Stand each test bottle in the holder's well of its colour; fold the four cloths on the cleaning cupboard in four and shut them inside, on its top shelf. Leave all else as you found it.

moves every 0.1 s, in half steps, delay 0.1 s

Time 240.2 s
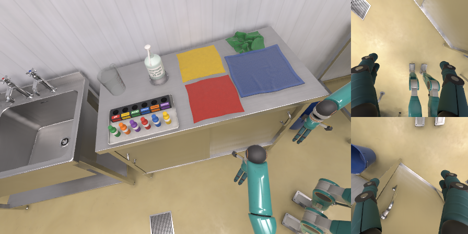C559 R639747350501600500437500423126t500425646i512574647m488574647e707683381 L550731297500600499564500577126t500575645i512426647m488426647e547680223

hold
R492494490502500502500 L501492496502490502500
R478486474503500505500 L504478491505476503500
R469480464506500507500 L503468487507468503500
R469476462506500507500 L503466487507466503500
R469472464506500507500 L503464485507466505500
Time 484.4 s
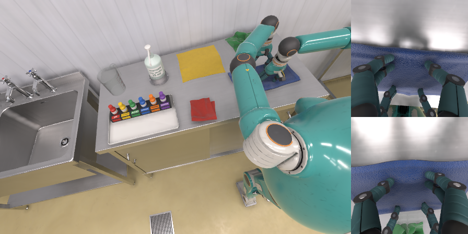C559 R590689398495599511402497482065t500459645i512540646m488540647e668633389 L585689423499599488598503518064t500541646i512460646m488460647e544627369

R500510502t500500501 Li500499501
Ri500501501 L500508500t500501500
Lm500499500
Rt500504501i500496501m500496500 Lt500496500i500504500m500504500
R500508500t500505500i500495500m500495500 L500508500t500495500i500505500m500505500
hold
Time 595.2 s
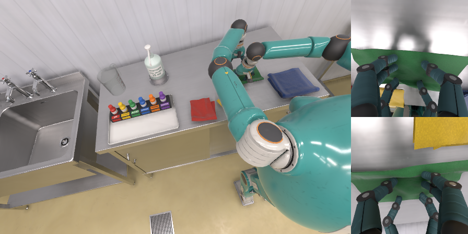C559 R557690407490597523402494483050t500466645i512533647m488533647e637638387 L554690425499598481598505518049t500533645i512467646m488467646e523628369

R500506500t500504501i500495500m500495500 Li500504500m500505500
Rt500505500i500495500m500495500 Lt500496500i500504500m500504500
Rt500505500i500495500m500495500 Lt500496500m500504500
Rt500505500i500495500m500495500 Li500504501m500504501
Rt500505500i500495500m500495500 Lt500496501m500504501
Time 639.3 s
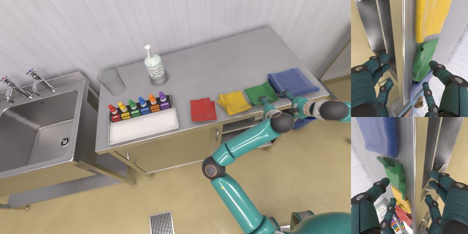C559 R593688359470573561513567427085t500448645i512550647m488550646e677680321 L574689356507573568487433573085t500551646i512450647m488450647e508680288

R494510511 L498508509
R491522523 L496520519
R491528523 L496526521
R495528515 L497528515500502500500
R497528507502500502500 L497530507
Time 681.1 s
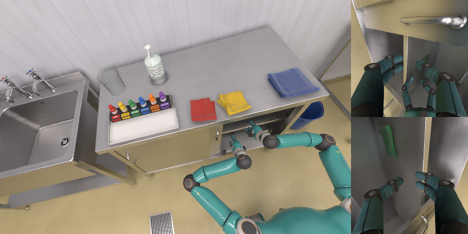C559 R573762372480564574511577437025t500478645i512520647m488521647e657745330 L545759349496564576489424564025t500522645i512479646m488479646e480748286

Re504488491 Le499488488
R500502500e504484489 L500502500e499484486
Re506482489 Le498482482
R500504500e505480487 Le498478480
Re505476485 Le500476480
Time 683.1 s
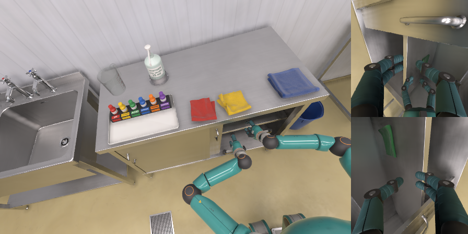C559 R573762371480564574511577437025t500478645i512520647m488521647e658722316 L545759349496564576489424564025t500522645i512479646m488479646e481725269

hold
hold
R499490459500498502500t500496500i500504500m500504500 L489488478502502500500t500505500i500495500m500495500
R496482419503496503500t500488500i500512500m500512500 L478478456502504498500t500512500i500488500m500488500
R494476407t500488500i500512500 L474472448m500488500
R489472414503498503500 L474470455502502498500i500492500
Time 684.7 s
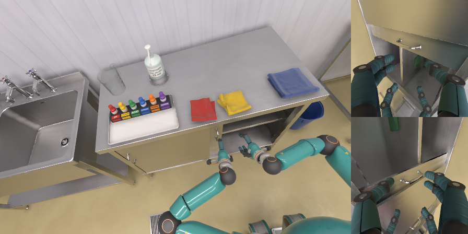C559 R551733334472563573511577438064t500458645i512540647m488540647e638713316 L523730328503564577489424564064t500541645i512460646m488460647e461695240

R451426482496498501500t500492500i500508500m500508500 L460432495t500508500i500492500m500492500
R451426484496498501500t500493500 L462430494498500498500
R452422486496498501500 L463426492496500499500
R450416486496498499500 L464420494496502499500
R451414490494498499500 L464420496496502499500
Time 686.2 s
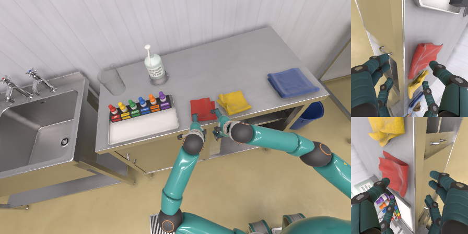C559 R517687344470573561513566426084t500449646i512550647m488550647e601675295 L497687341508573568487434574085t500552645i512450647m488450647e464685245

hold
hold
hold
hold
R499508506 L499506513
R497516513 L497514525
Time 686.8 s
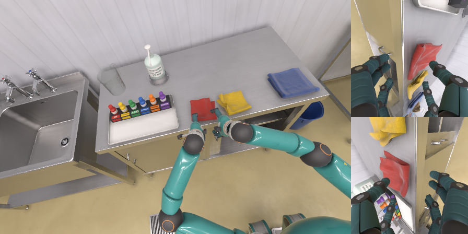C559 R516687345470573561513567427084t500449646i512550647m488550647e601675295 L497687341508573568487433573085t500552645i512450647m488450647e464685245

R495522515 L496520528
R496522509 L496522521
R497524505 L498524511
R500526502 L501526504
R500528502 L500528500
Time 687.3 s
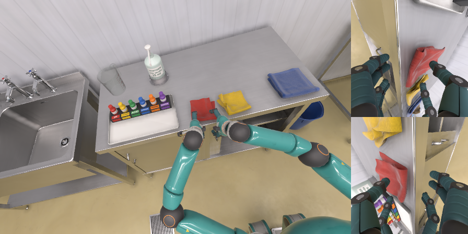C559 R516692347470573561513567427084t500449646i512550647m488550647e600679296 L496692347508573568487433573085t500552645i512450647m488450647e465687248

R500528500 L500528500
R500520500 L500518500
L500506500
hold
hold
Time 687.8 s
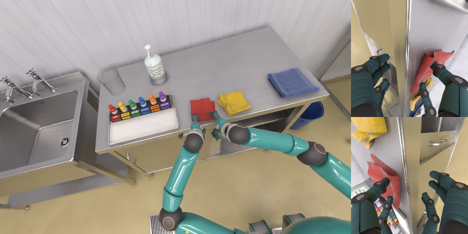C559 R516698347470573562513567427084t500449646i512550647m488550647e601683298 L496698347508573568487433573085t500552645i512450647m488450647e464689246

R500500500
R500502500 L500502500
R500504498 L500504500
hold
R500504500 L502502498
R500504500 L502502498
R500504500 L500504500
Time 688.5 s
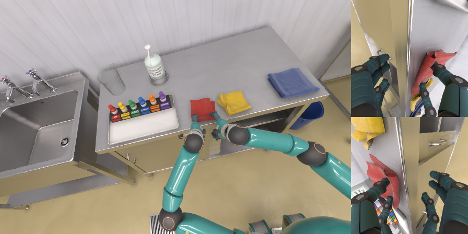C559 R516699347470573561513567427084t500449646i512550647m488550647e602683299 L496698347508573568487433573085t500552645i512450647m488450647e464689246

R500502498 L500504500
R500502498t500503500i500499500 L502504498t500496500i500502500m500502500
R501502496502500500500t500507500i500497500m500497500 L501502496502500502500t500492500i500505500m500505500
R501502496504500501500t500502500i500500499m500500499 L501500494504500501500t500497500i500501500m500501500
R501500496506500501500t500509500i500494500m500494500 L503500493504502501500t500493500i500506500m500505500
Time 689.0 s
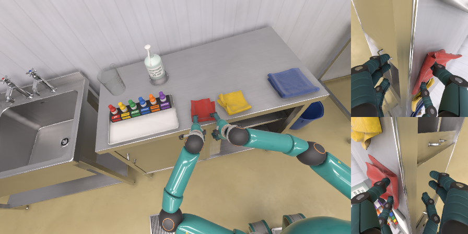C559 R516699347470573562513567427082t500450645i512550647m488550647e602684299 L497699346507572569487432573080t500549645i512451646m488451647e463689245

R501502496506500501500t500501500i500497500m500498500 L503500493506502501500t500501500i500504500
R499502496506500501500t500503500i500495500m500496500 L501500494508500500500t500499500
R499502496507500503500i500495500m500495500 L501500494509500502500t500499500i500503500m500504500
R499500496509500502500t500503500 L501500494509500502500t500497500
R501500496511500502500t500503500i500495500m500495500 L503500493509500502500t500495500i500504500m500505500
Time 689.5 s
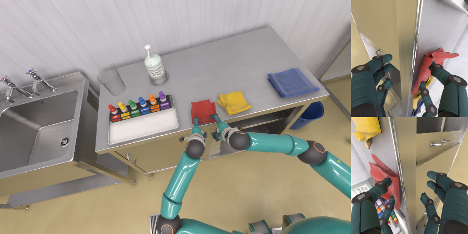C559 R516699346469568567512572432074t500453645i512544647m488545647e603686301 L497699345507568573489428568072t500546645i512457646m488456647e462687240

R501498496511500502500t500504500m500496500 L501498494511500502500t500498500i500502500m500502500
R502500498511500502500t500505500i500495500m500495500 L501500494511500502500t500490499i500508499m500508499
R501500496511500502500t500505500 L501500494511500502500t500497500i500503500m500503500
R501500496513500501500t500505500i500495500m500495500 L501500494513500503500t500495500i500505500m500505500
R499500496513500503500t500505500 L503502493513500503500t500495500i500504500m500504500
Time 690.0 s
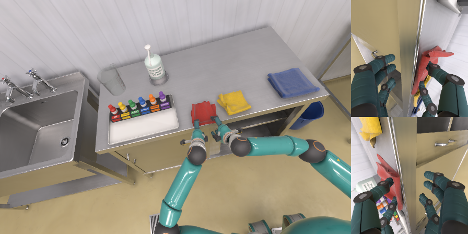C559 R516699345468560573510579439062t500459645i512538647m488538647e605688302 L497698343506561579490421561058t500538645i512463646m488463646e461684233

R499500496513500503500t500505500i500495500m500495500 L503502493513500501500t500488498i500509499m500509499
R501500496515500503500t500505500i500497500 L501500494515500501500t500498500i500501500m500501500
R502500498515500503500t500505500i500496500m500495500 L501500494515500503500t500492499i500507500m500506500
R502500498515500503500t500505500i500497500 L503502493513500503500t500500501i500501501m500501501
R501500496515500503500t500507499i500494499m500494499 L503500493515500503500t500495500i500504500m500505500
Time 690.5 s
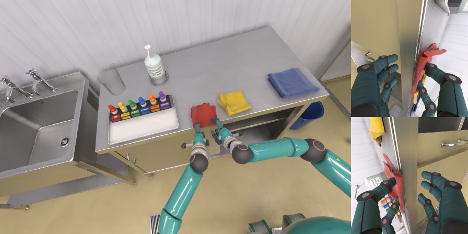C559 R516699344467549580508586450050t500465646i512533647m488532647e607690304 L497698341504550587491414550046t500532645i512468646m488469646e461679224

R501498496515500503500t500503500i500497500m500497500 L501502494515502503500t500499500i500502500m500502500
R499498496515500503500t500505500i500495500m500496500 L501500494517502502500t500497500i500503500m500503500
R499500496517500502500t500504500i500498500m500497500 L501500494517500502500t500490498i500508499m500508499
R502500498513500501500t500511497i500492498m500491498 L501500496513500501500t500499500i500501500m500501500
Rt500503500i500498500m500498500 Lt500492498i500506499m500507499
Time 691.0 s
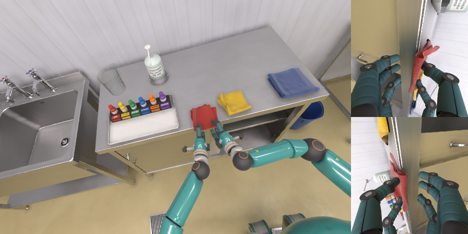C559 R516698343466536587506593464038t500471645i512527646m488527647e608692305 L498698340504536593494407536036t500527645i512474646m488474646e463674218

R500502500t500508498i500494499m500494499 L500504500t500502502i500499501m500498501
R498506500t500498501i500502501m500503501
Lt500504502
R498504502500500500500t500497501 Lt500502500
Rt500498501 Li500499500
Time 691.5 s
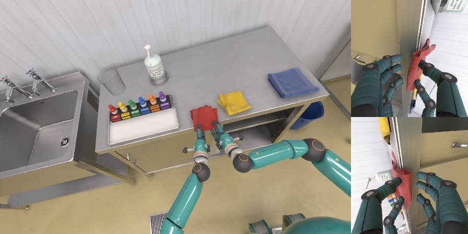C559 R516698343465534588506594466033t500474645i512524646m488523646e609692305 L498698340504534594494406534035t500527646i512475647m488475647e463673217

R500502502
Rt500501500 Lt500499500
hold
Rt500506499i500495500m500495500 L500498500t500494500i500505500m500506500
R500496500 L500496500
R500494500t500506499m500495500 L500494500t500493500i500505500m500506500
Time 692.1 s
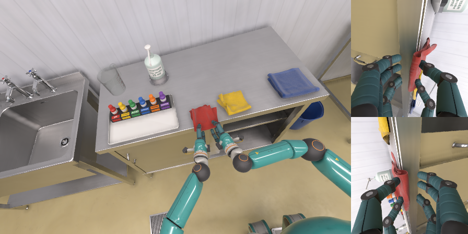C559 R516698343465533588506594467034t500472646i512523646m488523647e609692305 L498698340504534594494406534033t500526646i512476647m488477647e463673217

R500496500t500506500i500495500m500495500 L500496500t500493500i500506500m500506500
R500496500t500505500i500495500m500495500 L500496500t500493499i500505500m500506500
R500494500t500505500m500495500 L500496500t500493499i500505500m500506500
R500494500t500506499i500495500m500495500 L500496500t500493499i500506500m500506500
R500494500t500506499i500495500m500495500 L500496498t500494500i500506500m500506500
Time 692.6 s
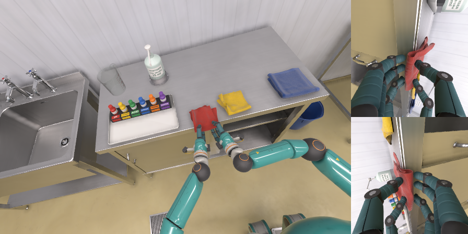C559 R516697343465534588506594466020t500479646i512516646m488516647e609691305 L498696340504534594494406534017t500518646i512484647m488486647e463673217

R500494498t500506500i500495500m500495500 L500494498t500494500i500506500m500506500
R500494498t500505500i500495500m500495500 L502494500t500494500i500506500m500506500
R500494498t500505500i500495500m500495500 L500494500t500493499i500506499m500506499
R500494498t500505500i500495500m500495500 L500494498t500493499i500506499m500507499
R500494498t500505500i500495500m500494500 L500494498t500493499i500506500m500507499
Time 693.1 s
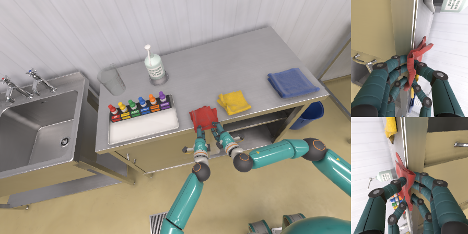C559 R516695342465534588506594466006t500486646i512509647m488509647e608690305 L498695339504534594494406534003t500512646i512492647m488492647e463672217

R502496498t500505500i500495500m500494500 L502494498t500498499m500507499
R502498500t500506500i500494500m500494500 Li500507499
Rt500507499i500494499m500494499 Lt500491496i500506497m500507497
Rt500503499i500497499m500498499 Lt500480491i500513493m500513493
Rt500514494i500489495m500489495 Lt500471484i500519489m500520488
Rt500523488i500482491m500482491 Lt500469482i500521488m500523487
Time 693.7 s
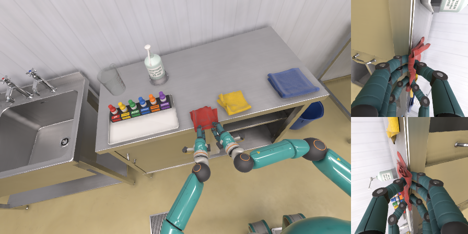C559 R516694342465533588506594466000t500490647i512505647m488503647e608690305 L498694339504534594494406534000t500511647i512494647m488495647e463672216

Rt500529482i500477487m500477487
hold
Rt500528483
hold
R500500500
hold
R500484498498500500500 L500486498
R501458494496500499500 L499458494496500501500
R502438489496500499500 L502438489494498499500
R504434483494500499500 L505432485494500499500
R509436477494500499500 L507436478494500499500
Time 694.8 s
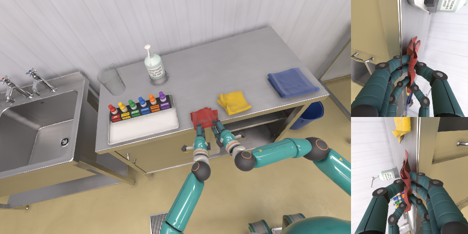C559 R516686341465536587507593464000t500491646i512504647m488503647e607685304 L498686338503536593494407536000t500511647i512494647m488495647e464671216

R512434469492500500500 L512434469494500499500
R519444465491500498500 L519444465491500498500
R525464466491500498500 L525464466491500498500
R535490474491502498500 L537492473491500498500
R547514481491502498500 L549514481491500498500
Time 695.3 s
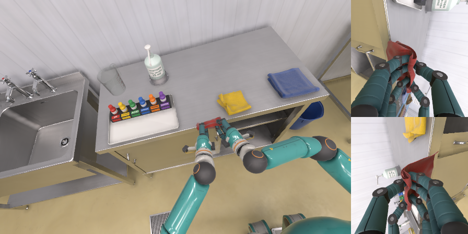C559 R521672332466543584508590457000t500491646i512504647m488503647e607676301 L502671329504543590493410543000t500511647i512494647m488495647e464670215

R555530488492500500500 L553530488491500498500e482554567
R560538493492500500500 L556538492492500500500e489556580
R556540496493500497500e546516531 L556538496494500499500
R553540499495500497500e551502528 L553540499496500499500
R549538501496500499500e557490524 L549540501
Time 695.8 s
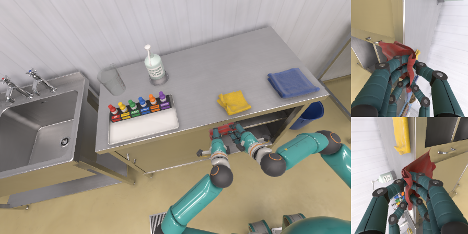C559 R535679329466549581509587451000t500491646i512504647m488503647e617680309 L517679326505549587492413549000t500511647i512494647m488495647e461682232

R548542506e560484522 L548540506496500499500
R549544508496502499500e560488520 L547542508
R549546510 L547546510496500499500
R547544510496500499500 L547544510
R548546512496500499500 L548544512498500500500
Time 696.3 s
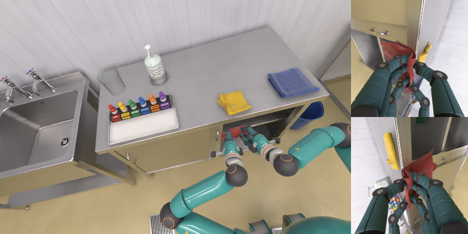C559 R548690330467551579509585449000t500491646i512504647m488503647e633679315 L530690327505552585491415552000t500511647i512494647m488495647e465691249

R548544514496500499500 L546546512496500501500
R548546514 L546546514496500499500
R546544514496500499500 L547544516
R547544516 L545544517498500498500
R547542516 L544544515
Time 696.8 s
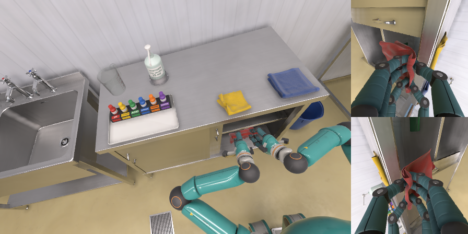C559 R561703333467554577509583446000t500491646i512504647m488503647e647688319 L543703330505554584491417554000t500511647i512494647m488495647e473699265

R549544516498500498500 L547544516498500500500
R549542516i500478488 L549542516498500500500e540522542
R551540517 L549540516498500498500
R551542517498502500500 L549542516
R549542518 L547544518498500500500
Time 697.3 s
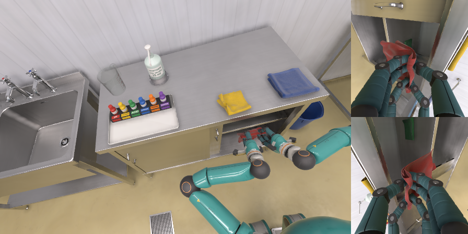C559 R575714337467555577510583445000t500491646i512504647m488503647e662695319 L557714334506556583490418556000t500511646i512494647m488495647e483706276

R549540520498500498500 L547542520
R550542522 L548540522498500498500
R546540525498500500500e560534483 L544540525
R543540527498500500500 L541540528498500500500
R540540532 L537540531
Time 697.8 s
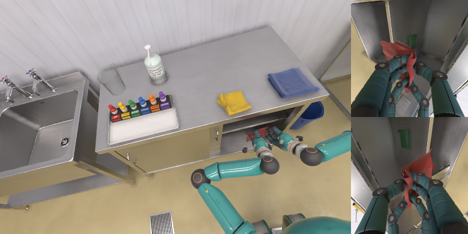C559 R588726343468557576510581443000t500491646i512504647m488503647e679702316 L570726340506557582490419557000t500511646i512494647m488495647e495714285

R536540535 L534538535
R531538538 L529538541e527516512
R530536543502500500500 L528538543502500500500e527514510
R529536549504500501500 L525536548504500499500e526516509
R525536550504500501500 L523536550504500501500e526518509
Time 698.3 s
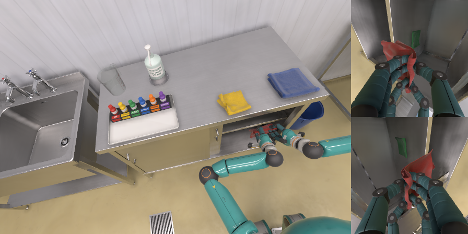C559 R597737353468557575510581443000t500491646i512504647m488503647e691707310 L579736350505557582491419557000t500511646i512494647m488495647e504719289

R519528539 L517528541504500501500e522514505
R511514520 L507512521
hold
hold
hold
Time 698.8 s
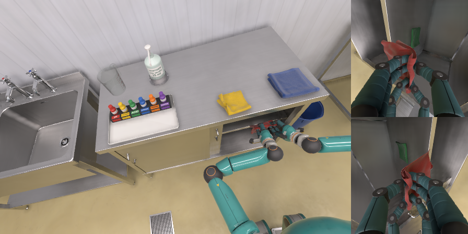C559 R601742360467555577510583444000t500491646i512504647m488503647e695709308 L583742358505555583491417555000t500511646i512494647m488495647e509722290

hold
hold
hold
hold
hold
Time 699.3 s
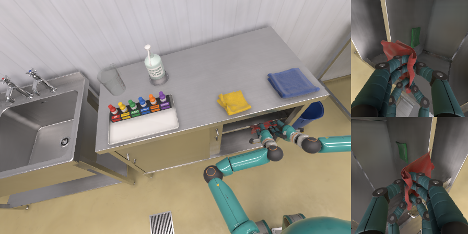C559 R601742360467555577510583444000t500491646i512504647m488503647e695709308 L583742358505555583491417555000t500511646i512494647m488495647e509722290

hold
hold
hold
hold
hold
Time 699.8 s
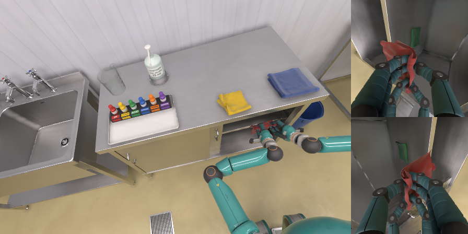C559 R601742360467555577510583444000t500491646i512504647m488503647e695709308 L583742358505555583491417555000t500511646i512494647m488495647e509722290

hold
hold
hold
hold
hold
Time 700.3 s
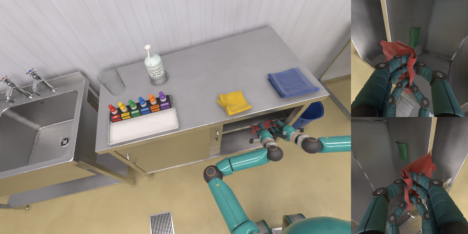C559 R601742360467555577510583444000t500491646i512504647m488503647e695709308 L583742358505555583491417555000t500511646i512494647m488495647e509722290

hold
hold
hold
hold
hold
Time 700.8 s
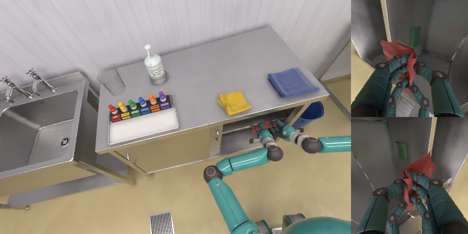C559 R601742360467555577510583444000t500491646i512504647m488503647e695709308 L583742358505555583491417555000t500511646i512494647m488495647e509722290

hold
hold
hold
hold
hold
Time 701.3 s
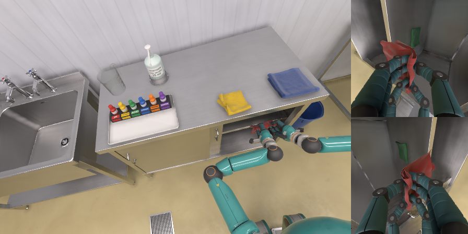C559 R601742360467555577510583444000t500491646i512504647m488503647e695709308 L583742358505555583491417555000t500511646i512494647m488495647e509722290

hold
hold
hold
hold
hold
